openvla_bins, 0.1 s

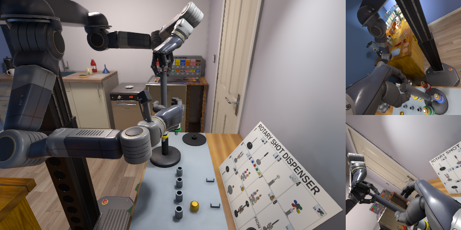R -25 -42 596, -25 -42 87, 97 -9 23, 44, tips 15 17 124, 24 77 126, 6 76 125, -10 40 66, -21 39 59. L -39 -169 695, 0 91 41, 89 -18 41, 21, tips 16 -28 124, 24 -64 125, 6 -64 125, -10 -43 56, -22 -42 51. Base. Camera 565, 0 -91 -42

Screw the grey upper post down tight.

128 128 128 128 128 128 118 128 128 128 128 128 128 128 128 128 128 128 128 128 128 128 128 128 128 128 111 120 67 128 129 128 128 127 128 128 127 128 128 128 128 128 128 128 128 128 128
